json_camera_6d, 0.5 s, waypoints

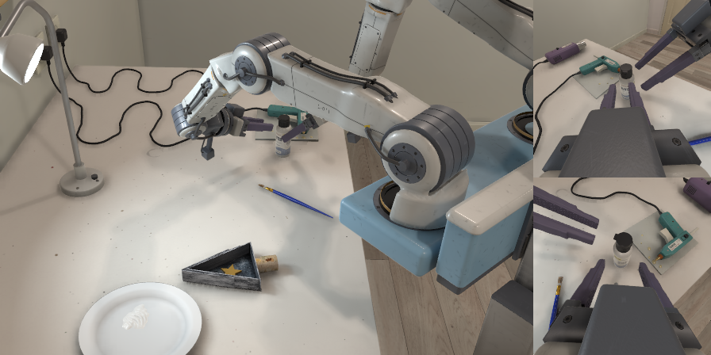R 74 -113 1472, -52 31 79, 68 -41 61, 63. L -7 -129 1451, 65 -2 76, 70 42 -58, 22. Camera 824, 1 -82 -57
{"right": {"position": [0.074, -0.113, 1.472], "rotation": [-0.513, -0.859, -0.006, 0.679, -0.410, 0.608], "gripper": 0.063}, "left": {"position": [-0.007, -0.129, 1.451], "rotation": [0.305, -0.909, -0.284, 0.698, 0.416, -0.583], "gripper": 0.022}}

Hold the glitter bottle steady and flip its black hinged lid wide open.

{"right": {"position": [0.043, -0.095, 1.518], "rotation": [-0.513, -0.859, -0.007, 0.679, -0.410, 0.609], "gripper": 0.063}, "left": {"position": [0.005, -0.129, 1.460], "rotation": [0.303, -0.911, -0.280, 0.699, 0.412, -0.584], "gripper": 0.000}}
